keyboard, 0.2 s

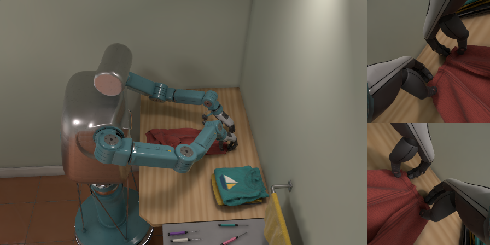R 238 1434 1254, -6 100 0, 94 6 34, 25, tips 15 27 124, 21 67 125, 4 67 125. L 234 1435 1360, -7 100 -1, -96 -6 27, 21, tips 15 -29 123, 21 -64 124, 4 -67 125. Base. Camera 2220, 1 71 71, 100 -2 0

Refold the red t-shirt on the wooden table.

R> a1 f1 x9 thumb 0 3 0 index 0 -4 -1 middle 0 -3 -1 L> a1 x20 thumb 0 -6 -2 index -1 4 0 middle 0 2 0
